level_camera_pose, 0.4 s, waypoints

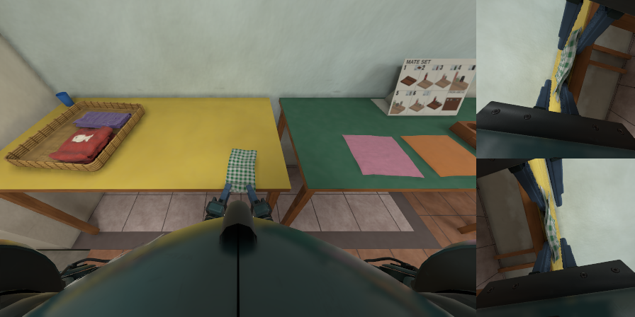R 44 572 318, -32 1 95, 0 -100 1, 19. L -38 565 320, 32 0 95, 3 100 -1, 18. Base. Head 0 50. Camera 587, 0 76 64, 100 0 0
R511643330468501595500400501019 L490641330532500595503600499018 B500500500 E500500

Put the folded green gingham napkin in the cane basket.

R511643330468500595500400500018 L491642329532500595503600499018 E500499
